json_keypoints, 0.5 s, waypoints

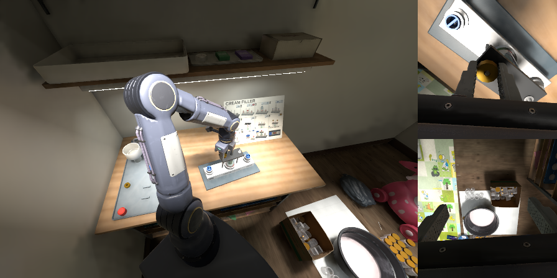R 326 -344 342, 0 0 -100, 47 88 0, 110. L 391 287 172, 0 0 -100, 99 15 0, 27. Base. Head 43 47. Camera 30 55 748, 50 46 -73, 68 -73 0
{"right": {"points": [326.9, -344.2, 461.6, 295.6, -401.7, 341.9, 357.1, -287.1, 341.4]}, "left": {"points": [391.0, 287.2, 291.5, 414.3, 291.1, 171.5, 367.5, 283.9, 171.6]}, "base": [0.0, 0.0, 0.000], "head": [0.750, 0.824]}

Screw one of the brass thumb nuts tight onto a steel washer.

{"right": {"points": [326.6, -344.1, 461.7, 295.4, -401.6, 341.9, 356.9, -287.1, 341.5]}, "left": {"points": [391.7, 286.5, 291.7, 403.7, 268.6, 171.7, 378.3, 304.3, 171.8]}}
